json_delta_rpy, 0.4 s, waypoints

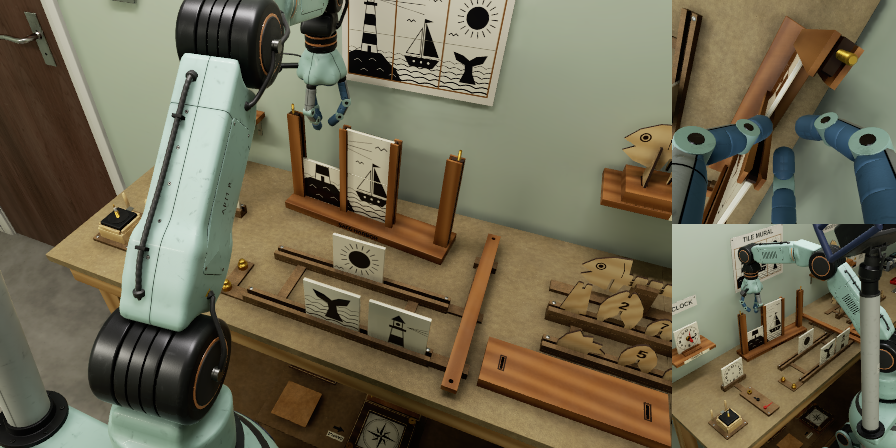R 566 83 237, -1 1 -100, 99 -10 -1, 21, tips 0 -19 147, 16 9 147, -16 9 147. Base. Camera -248 -314 754, 68 31 -66, 40 -91 -1

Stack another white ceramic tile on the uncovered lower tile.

{"arm": {"position": {"x": -51.9, "y": -45.8, "z": 40.6}, "rotation": {"roll": -0.2, "pitch": 0.3, "yaw": 1.4}, "grip": 0.16, "thumb": {"thumb_x": 0.0, "thumb_y": -0.1, "thumb_z": 0.6}, "index": {"index_x": 0.3, "index_y": 0.1, "index_z": 0.1}, "middle": {"middle_x": -1.2, "middle_y": 1.1, "middle_z": 0.0}}, "base": {"forward": -0.1, "left": -0.1, "turn_left": 0.0}}
